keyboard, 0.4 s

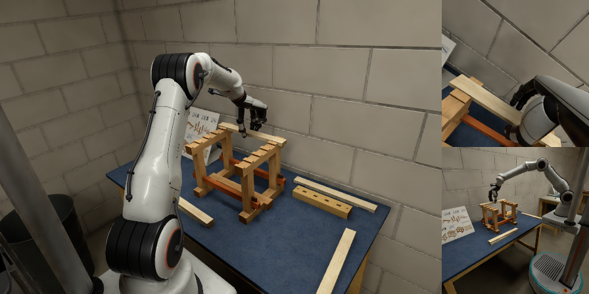R 76 520 1093, 0 100 1, 69 0 72, 48, tips 21 32 176, 34 101 178, 9 101 178, -14 57 94, -30 56 84. Base. Camera 804, -5 47 88, 100 10 0

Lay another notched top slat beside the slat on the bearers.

> d19 r47 s21 little 0 -1 1
